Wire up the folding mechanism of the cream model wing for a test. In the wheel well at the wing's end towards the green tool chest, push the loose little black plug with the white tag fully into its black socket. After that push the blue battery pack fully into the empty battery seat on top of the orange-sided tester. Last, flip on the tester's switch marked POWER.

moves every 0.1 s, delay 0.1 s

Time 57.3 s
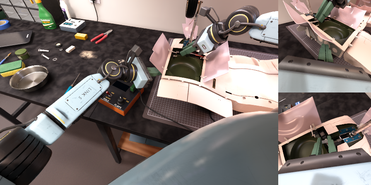C550 R546587376449576539551490585020e624536298 L524595355585534541537516409000e440573267

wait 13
R499499500
hold
hold
hold
hold
hold
hold
hold
hold
hold
hold
R500499500
hold
R501500500500500500500
R500500500500500499500
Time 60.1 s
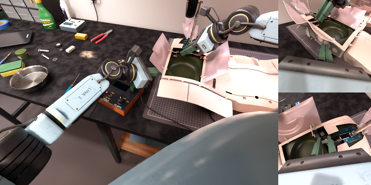C550 R546587376449576539551490585020e624536298 L524595355585534541537516409000e440573267

R500500500500500497500
R500500500499500496500
R500500500499500496500
R500500500499500496500
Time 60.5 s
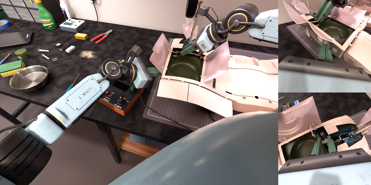C550 R546587376452578539551489585020e623536299 L524595355585534541538516409000e440573267

R500501500500500497500
R500501500500500498500
hold
hold
